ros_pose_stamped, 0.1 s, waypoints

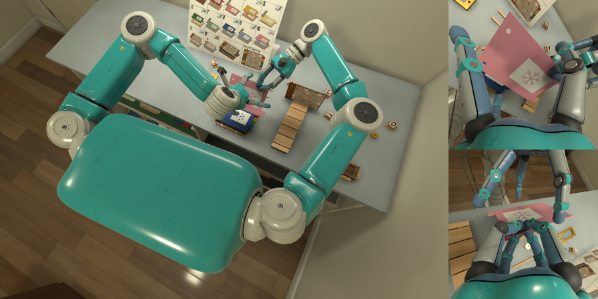R 449 -105 205, -62 51 -60, 77 57 -30, 1, tips 0 -7 123, 7 0 123, 0 8 123, -8 0 123. L 402 -57 194, 67 -6 -74, 73 -7 67, 124, tips 0 69 123, 92 0 112, 0 -68 123, -96 0 109. Base. Camera -12 -202 845, 29 19 -94, 38 -92 -6
right_pose: {position: {x: 0.4490, y: -0.1047, z: 0.2048}, orientation: {x: -0.460, y: -0.767, z: -0.068, w: 0.442}}
right_gripper: {position: 0.0015}
right_thumb: {thumb_x: 0.0000, thumb_y: -0.0072, thumb_z: 0.1228}
right_index: {index_x: 0.0073, index_y: 0.0000, index_z: 0.1228}
right_middle: {middle_x: 0.0000, middle_y: 0.0077, middle_z: 0.1229}
right_ring: {ring_x: -0.0075, ring_y: 0.0000, ring_z: 0.1227}
left_pose: {position: {x: 0.4025, y: -0.0569, z: 0.1940}, orientation: {x: 0.690, y: 0.626, z: 0.243, w: 0.268}}
left_gripper: {position: 0.1236}
left_thumb: {thumb_x: 0.0000, thumb_y: 0.0685, thumb_z: 0.1233}
left_index: {index_x: 0.0924, index_y: 0.0000, index_z: 0.1119}
left_middle: {middle_x: 0.0000, middle_y: -0.0685, middle_z: 0.1232}
left_ring: {ring_x: -0.0960, ring_y: 0.0000, ring_z: 0.1087}
base: {forward: 0.0000, left: 0.0000, turn_left: 0.000}

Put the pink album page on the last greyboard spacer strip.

right_pose: {position: {x: 0.4492, y: -0.1049, z: 0.2046}, orientation: {x: -0.460, y: -0.767, z: -0.070, w: 0.441}}
right_gripper: {position: 0.0000}
right_thumb: {thumb_x: 0.0000, thumb_y: 0.0024, thumb_z: 0.1174}
right_index: {index_x: -0.0067, index_y: -0.0010, index_z: 0.1138}
right_middle: {middle_x: 0.0000, middle_y: -0.0059, middle_z: 0.1148}
right_ring: {ring_x: 0.0065, ring_y: -0.0010, ring_z: 0.1141}
left_pose: {position: {x: 0.4146, y: -0.0584, z: 0.1782}, orientation: {x: 0.687, y: 0.631, z: 0.241, w: 0.270}}
left_gripper: {position: 0.1230}
left_index: {index_x: 0.0963, index_y: 0.0000, index_z: 0.1082}
left_middle: {middle_x: 0.0000, middle_y: -0.0684, middle_z: 0.1233}
left_ring: {ring_x: -0.0962, ring_y: 0.0000, ring_z: 0.1091}
base: {forward: 0.0003, left: 0.0000, turn_left: 0.000}
